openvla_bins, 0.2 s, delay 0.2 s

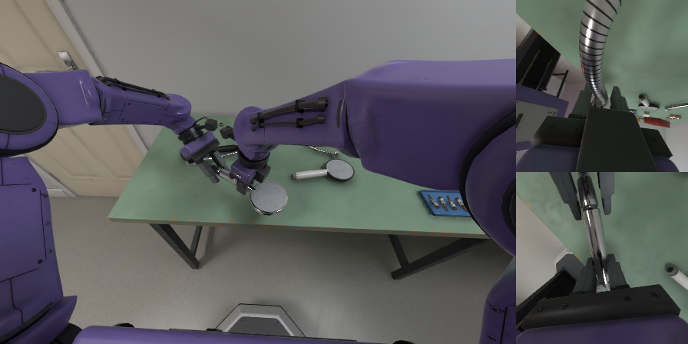R -35 37 528, -17 55 82, 55 -63 54, 24. L -115 7 574, 51 80 32, 55 -59 59, 36. Camera 523, 0 -65 -76

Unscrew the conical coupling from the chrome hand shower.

128 128 128 128 128 128 0 130 124 128 195 163 98 98
